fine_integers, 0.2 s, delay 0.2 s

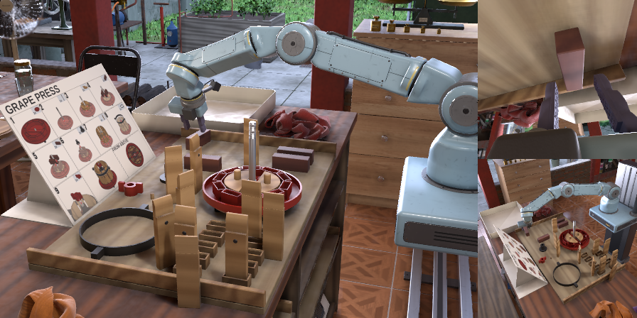R 749 -174 79, -7 -36 -93, 99 -17 -1, 42. Base. Camera 167 1302 621, 28 -88 -37, -95 -30 0
74862,-17403,7925,21934,18524,-4260,4173,0,0,0

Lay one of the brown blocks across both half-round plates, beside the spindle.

75149,-17631,7608,21985,18409,-4284,4172,3,0,0
